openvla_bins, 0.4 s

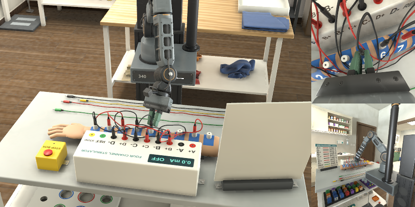R -10 72 1581, -25 96 -11, -93 -21 29, 11. Base. Camera 1035, 0 -84 -54

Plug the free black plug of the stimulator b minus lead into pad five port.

128 128 128 128 128 128 71 128 128 128
